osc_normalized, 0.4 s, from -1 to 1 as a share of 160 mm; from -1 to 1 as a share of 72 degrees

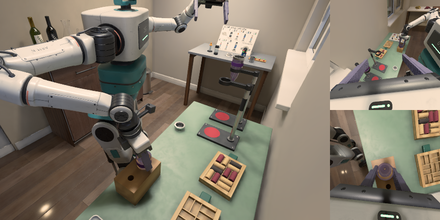R 227 -410 877, 17 16 -97, 68 -73 0, 54. L 435 109 1284, 4 -83 -56, -100 -8 4, 128. Base. Camera 329 -816 1390, -7 82 -57, 99 12 5

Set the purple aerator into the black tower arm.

[0.001, -0.001, 0.092, 0.000, 0.000, 0.000, 0.32, 0.000, 0.000, 0.000, 0.000, 0.000, 0.000, -1.00, 0.000, 0.000, 0.000]
